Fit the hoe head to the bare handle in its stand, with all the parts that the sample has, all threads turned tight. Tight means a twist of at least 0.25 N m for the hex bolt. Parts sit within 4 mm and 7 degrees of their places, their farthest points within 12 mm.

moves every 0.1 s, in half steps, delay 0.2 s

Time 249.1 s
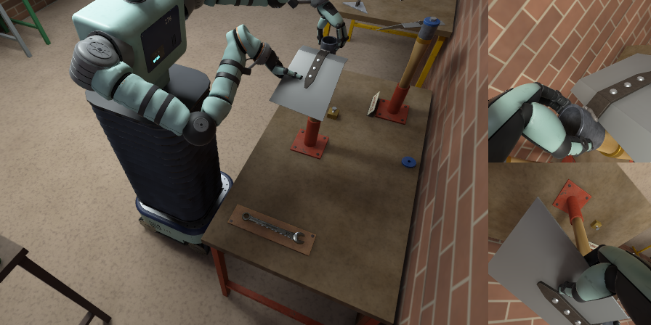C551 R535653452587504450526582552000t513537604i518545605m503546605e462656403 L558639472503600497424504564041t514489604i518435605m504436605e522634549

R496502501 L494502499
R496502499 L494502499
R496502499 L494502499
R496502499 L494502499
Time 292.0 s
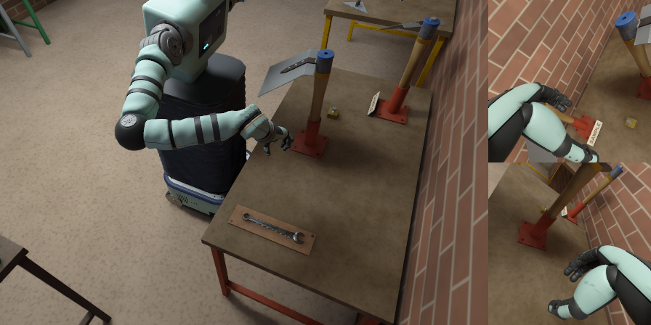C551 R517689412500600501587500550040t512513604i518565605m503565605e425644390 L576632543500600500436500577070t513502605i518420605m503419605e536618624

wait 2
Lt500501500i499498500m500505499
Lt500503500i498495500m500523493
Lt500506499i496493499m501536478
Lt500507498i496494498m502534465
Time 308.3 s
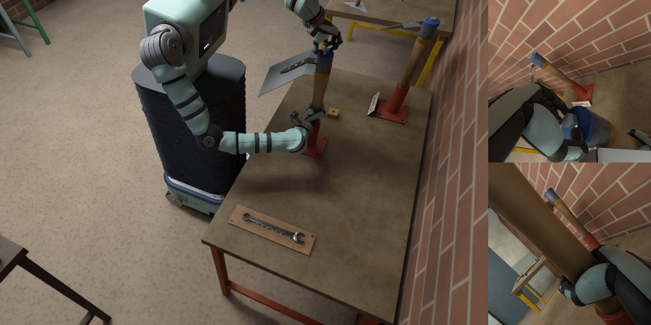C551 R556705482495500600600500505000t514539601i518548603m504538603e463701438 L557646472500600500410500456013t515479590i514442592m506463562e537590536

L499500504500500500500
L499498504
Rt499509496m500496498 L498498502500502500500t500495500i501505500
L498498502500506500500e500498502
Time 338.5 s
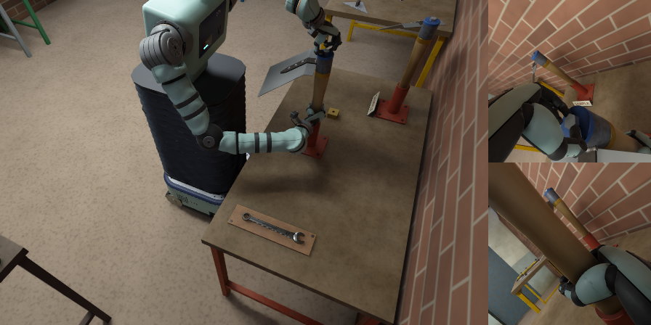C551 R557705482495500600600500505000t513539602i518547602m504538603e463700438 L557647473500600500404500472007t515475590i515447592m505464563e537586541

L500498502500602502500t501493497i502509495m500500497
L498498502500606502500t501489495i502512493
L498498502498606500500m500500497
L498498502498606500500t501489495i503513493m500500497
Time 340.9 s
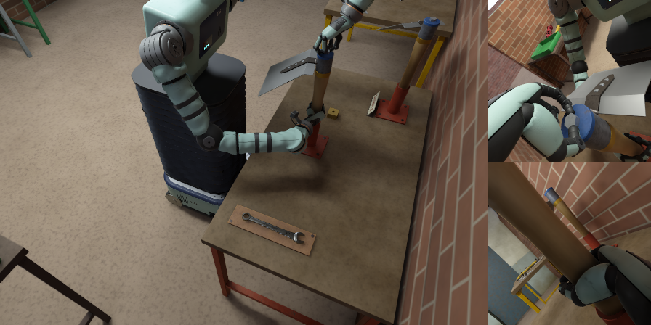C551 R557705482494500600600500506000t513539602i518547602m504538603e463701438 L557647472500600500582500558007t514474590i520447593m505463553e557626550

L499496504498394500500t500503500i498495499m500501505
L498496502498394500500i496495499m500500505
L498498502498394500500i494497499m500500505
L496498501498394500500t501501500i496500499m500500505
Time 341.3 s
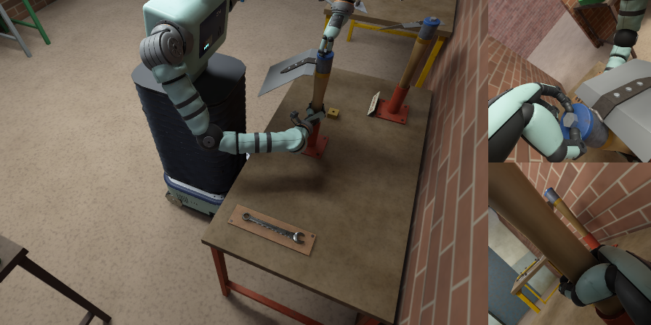C551 R557705482495500600600500505000t513539602i518547602m504538603e463701438 L558647473500600501521499598013t513478590i519442592m505463555e559622566

L496496501498394500500i498501500
L496496499500394500500m500500503
L496496499500394500500
L496496499500394500500
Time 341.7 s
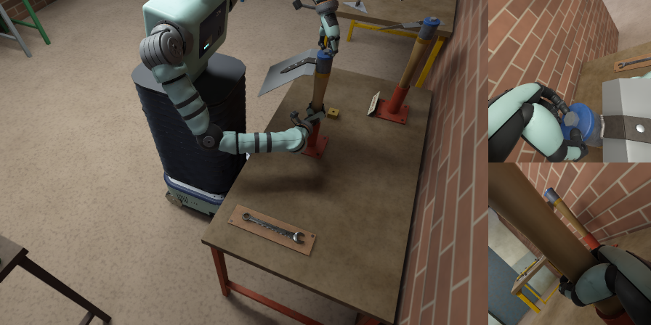C551 R557705482495500600600500505000t513539602i518547602m504538603e463701438 L557647473500600501443499582014t514479590i515442591m505463561e555606565

L496496501500394500500
L496498501500396500500
L496498501500400498500
L496496501500412498500
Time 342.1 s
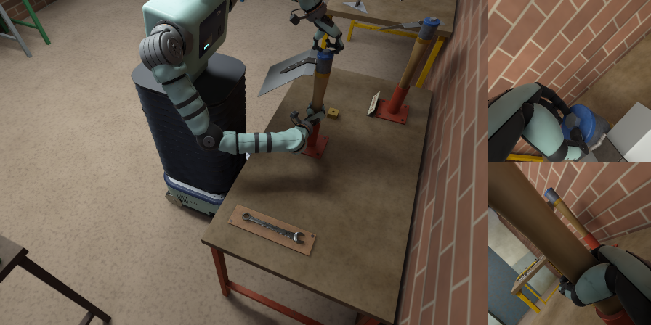C551 R557705482495500600600500505000t513539602i518547602m504538603e463701438 L557647473499600500401499516014t514479590i515442591m505463562e543590549

L496496499500448500500
hold
L497498504
L497496504500500500500
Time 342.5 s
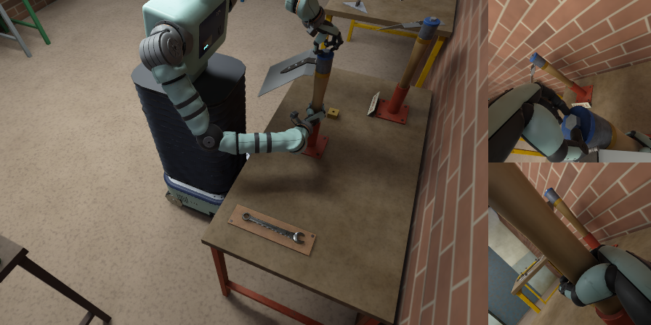C551 R557705482494500600600500506000t513539602i518547602m504538603e463701438 L557647473500600500406500466014t514479590i515442591m505463562e535585538

hold
Rt499512495i500493497m500496498 Lt500497500i500502500
Rt501523487i499486493m500492496 L498498500500504500500t500495500i500505500
Rt501524486i499485493 L496498499500506500500
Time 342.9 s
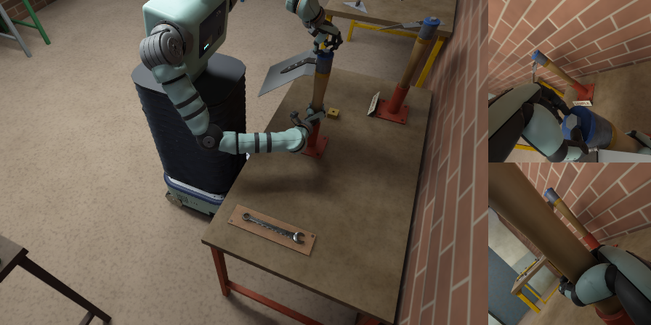C551 R557705482495500600600500505000t513539602i518547602m504538603e463701438 L557647473500600500406500465014t514479590i515442591m505463562e534585538

Rt502524486i499485493 L496498499i500505500
Ri500484492m500492495 L498498500500506500500i500505500
Ri501483491 L500498502500528500500t500499499i500503499e528518522
Ri499485493m500492495 L498498502500552500500t501490495i502511494m500500498
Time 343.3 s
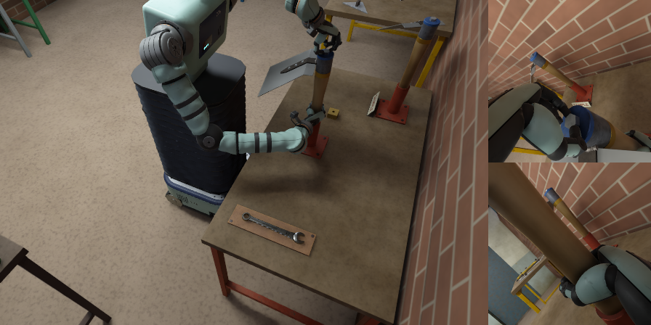C551 R557705482495500600600500505000t513540601i517546602m504537602e463701438 L557647473500600500405500468007t514475590i515447592m505463562e535585538

L497498504500562500500t502482490i504517488m500500497
L499498504500566500500t502480489i504519486
L500498502500566500500t503479488i505521486m500500497
L498498502500564500500
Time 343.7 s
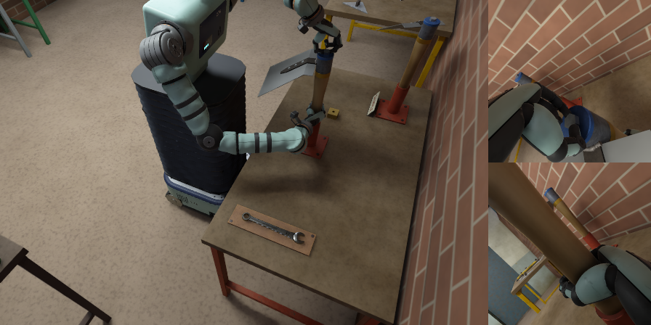C551 R557705482495500600600500505000t513540601i518545602m504536602e463701438 L557647473500600500400500506006t515474590i515448591m505463560e545591549

L498498502500564500500m500500497
L498498502500566500500i505522485
L498498502500566500500
L498498502500564502500m500500498
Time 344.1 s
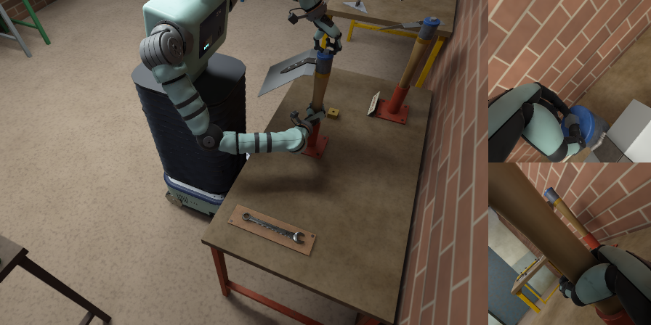C551 R557705482495500600600500505000t513540601i518545602m504536602e463701438 L557647473500600500416500554006t515473590i515448592m505463557e553601560

L498498502500564502500
L498500502500566500500
L498500502500566500500i505522484m500499498
L498500500500566502500
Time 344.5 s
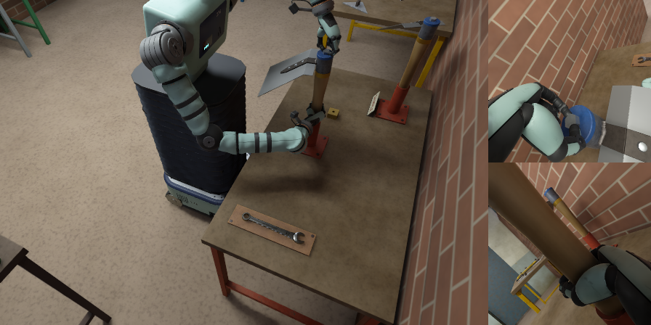C551 R557705483495500600600500505000t513540601i518545602m504536602e463701438 L557647473500600500452500588006t515474590i515448592m505463555e557612567

Rt502525485i498487493m500493496 L496500499500566502500
L496500501500564500500
Ri497489495 L496498499500564500500
Rt502524486i495497499m500492495 L496498499500566502500
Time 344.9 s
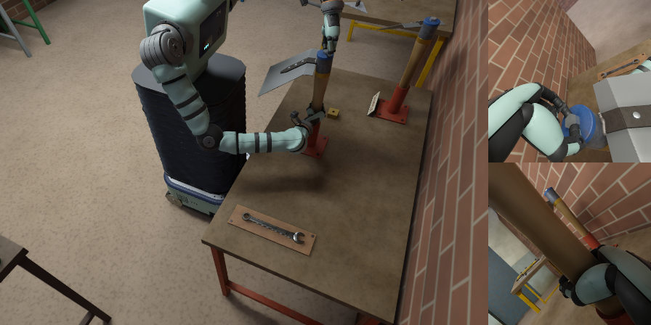C551 R557705483494500600600500506000t514540601i522544601m504536602e463701438 L557647473500600500500500600006t515473590i515448592m505462553e559621566

Ri495495498 L496498501500566502500
Rt503523487i497488494m500493496 L496498501500566500500
Ri498485492 L496498499500566498500
L496498499500564498500
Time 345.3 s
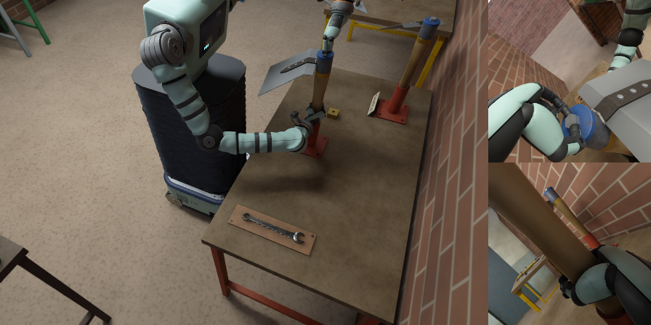C551 R557705483494500600600500506000t513541600i519546602m504535602e463701438 L558647472500600500543500590006t515473590i515448592m505462553e559625561

L496498501500564500500
L496498501500560500500
Ri500484492m500494497 L496498501500536500500
L498498502500512498500
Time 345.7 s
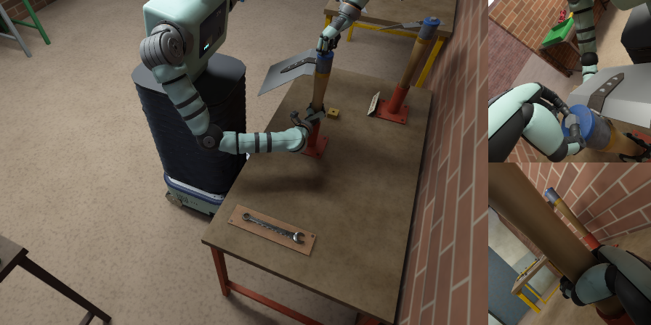C551 R557705483494500600600500506000t513540601i517546602m504535602e463701438 L557647472500600500581500558006t515474590i515448592m505462553e556626549

hold
hold
L497498504502496500500t501489494i503513493
L497498504502490500500t501500500i500501500
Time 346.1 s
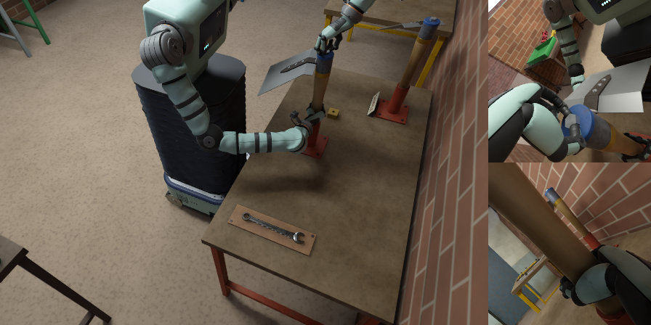C551 R557705483494500600600500506000t513540601i516546602m504535602e463701438 L557647472500600500590500544006t515474590i515448592m505462553e555625544

L497498504500472500500t500501500i499499500
L497498506498450500500t500502500i497498500
L499498506500426500500t500502500i499497500
L500498502500408500500t500503500i499497500
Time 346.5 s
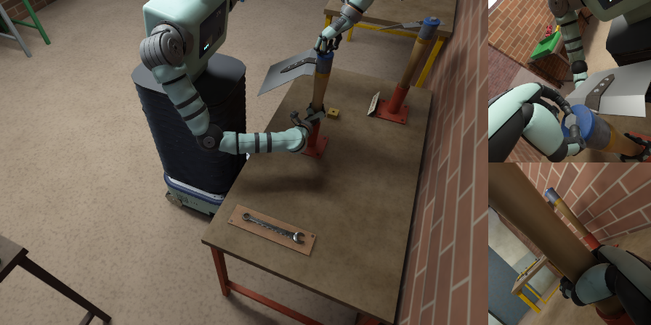C551 R557705483494500600600500506000t513540601i516546602m504535602e463701438 L557647472500600501585499553007t515475591i516447593m505462553e556625547

L500498502498400500500t500504500i499495499m500501503
L500498502498398500500t500503500i499496499m500500505
L498498502498400500500i499497499m500500505
L496496501498402500500i499499500m500500505
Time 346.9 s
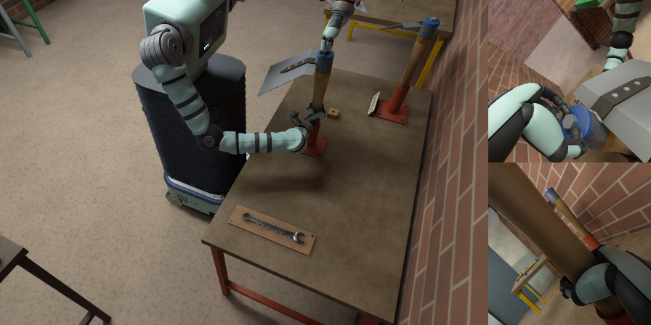C551 R557705483494500600600500506000t513540601i516546602m504535602e463701438 L557647473500600501526499597013t515478591i515442592m505463554e559622565

L496496501500402500500m500501504
L496496499500400500500i500501501m500501504
L496496499498400500500
L496498499498400500500
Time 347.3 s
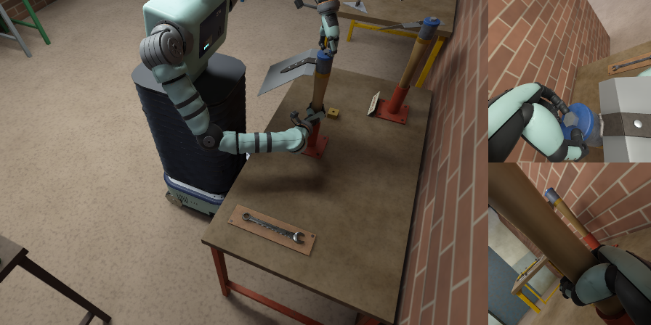C551 R557705483494500600600500506000t513540601i516546602m504535602e463701438 L557647473500600501452499588015t515479591i514441591m505463561e556608566

L496498499500400500500
L496498499500400500500
L496498499500400500500
L496498501502402498500
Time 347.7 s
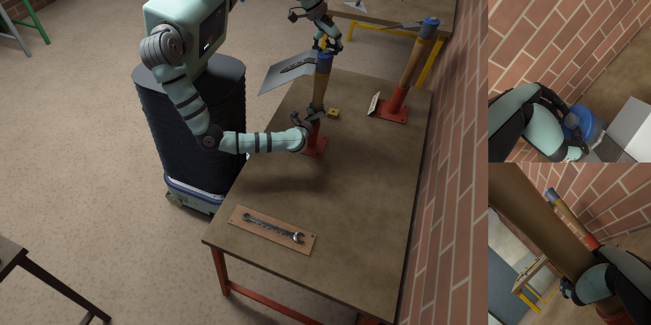C551 R557705483494500600600500506000t513540601i516546602m504535602e463701438 L557647473500600500405500530014t515480591i514443591m505464562e546592551

L496498501502406498500
L496496499500418500500
L498496500498452500500
hold
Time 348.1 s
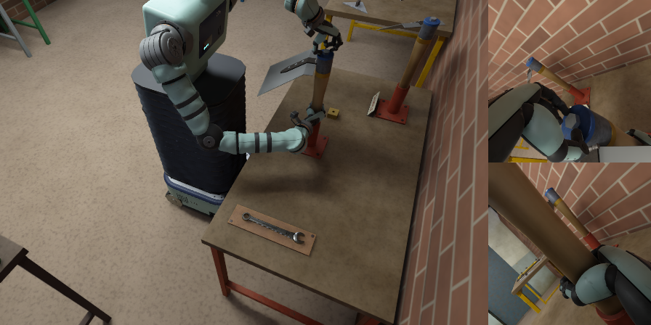C551 R557705483494500600600500506000t513540601i516546602m504535602e463701438 L557647473500600501406500466014t515480591i514443591m505464562e534585537

L497498504
hold
L498498502500502500500t500497500i500503500
L498498500500514500500t500495500i501505500
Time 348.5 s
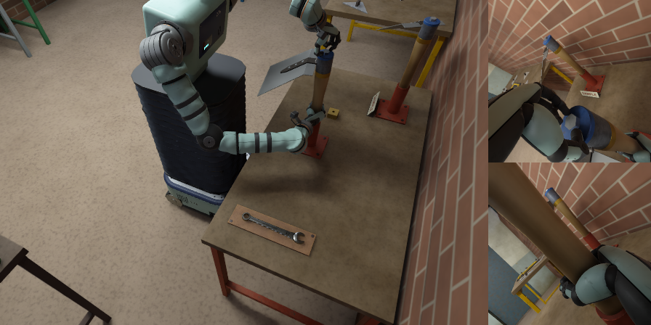C551 R557705483494500600600500506000t513540601i516546602m504535602e463701438 L557647473500600500416500446014t515480591i514442592m505464562e530584532

L498498500500524500500i501505500
L498498502500516500500i501505500
L498498502500510500500t500498500i500503500e515510507
L498498502500528500500t500499499i500504499
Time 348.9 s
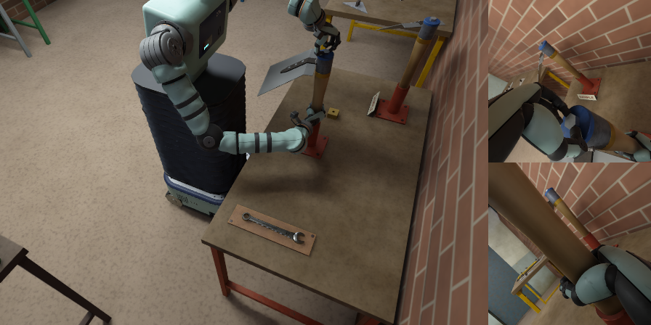C551 R557705483494500600600500506000t513540601i516546602m504535602e463701438 L557647473500600500410500456008t515475591i515446592m505464562e532584535

L498498502500552500500t501491495i502512494m500500498
L498498502500562500500t502483490i504518488m500500497
L498498502500562500500t502480488i505520485
L498498502500562500500t502478488i505522485m500500497
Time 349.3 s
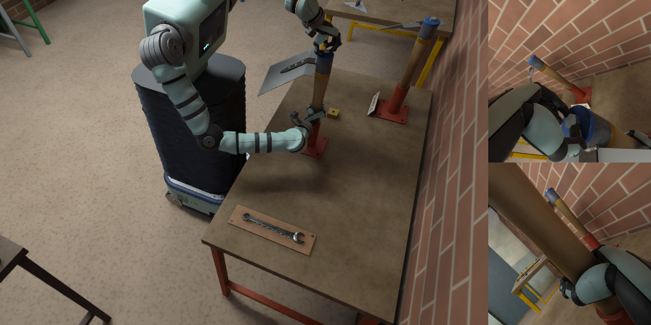C551 R557705482494500600600500506000t513540601i516546602m504535602e463700438 L557647473500600500402500483006t515474590i515448592m505464561e539587543

L498498502500564500500m500500497
L498498502500564500500t502479487
L498498502500562502500i505522484m500500497
L498498502500562502500
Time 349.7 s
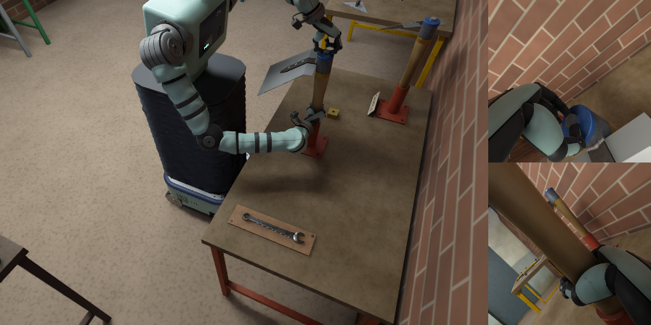C551 R557705483495500600600500505000t513540601i516546602m504535602e463701438 L557647473501600500405500531006t515474591i515448592m505464558e548595555

L498498502500564500500
L498498500500564500500m500500498
L496498499500564502500
L496498501500564502500
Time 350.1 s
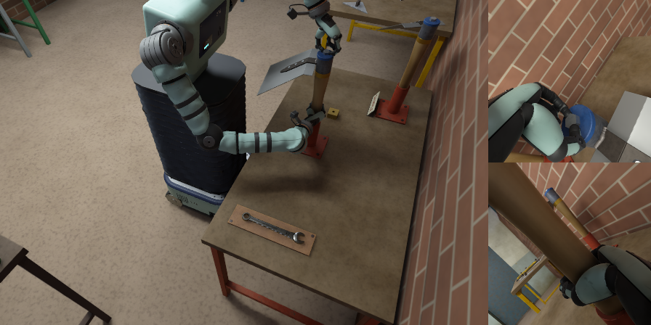C551 R557705483495500600600500505000t513540601i516546602m504535602e463701438 L557647473501600500430500572005t515474591i515448592m506464555e555605564

L498498502500562500500m500499499
L496498499500564500500
L496498499500560500500
L496498501500536500500
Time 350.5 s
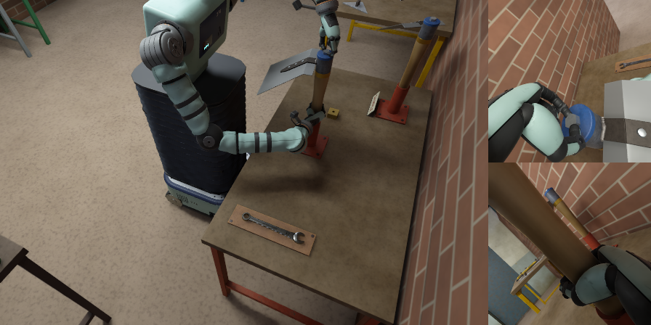C551 R557705483495500600600500505000t513540601i516546602m504535602e463701438 L558647473500600500472500596006t515473591i515448592m506463553e558615568

L496498501500512500500
Rt502524486
hold
Lt501484491i504518488
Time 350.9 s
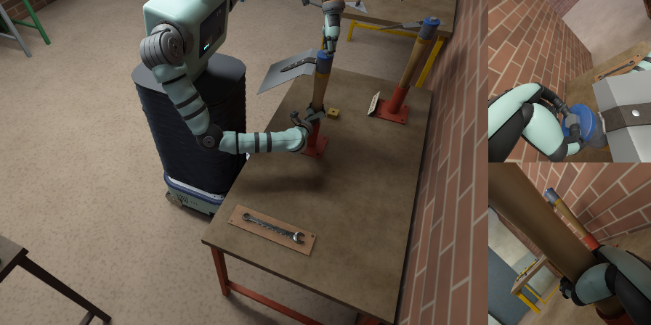C551 R557705483495500600600500505000t513540601i516546602m504535602e462701438 L558647472500600500494500600006t515473591i515448592m505463553e558618568

L498498502500496500500t500494497i501507497
R500498498 L498496502500488500500t500501500i500499500
R502498498 L498496502502484500500t500502500
R502496498 L500496502500482502500t500502500i500498500
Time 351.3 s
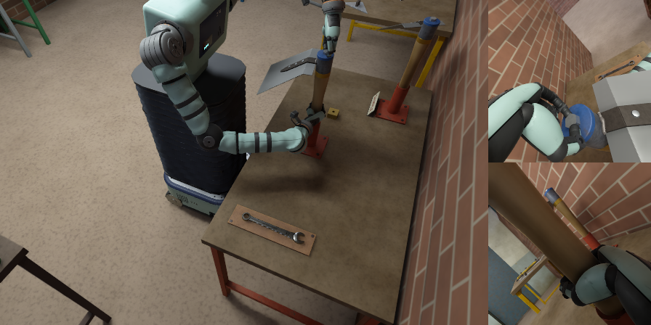C551 R557705483495500600600500505000t513540601i516546602m504535602e463701438 L558647472500600500493500600006t515474591i515448592m505463553e558618568

R504496499 L502496500497472516500t500503500i500498500
L502496502492460531500t500505500i499494499m500500501
R504498499 L502496502484450542500t499506500i499493499m500501505
R504496501 L502496502477442546500i499496499m500501506
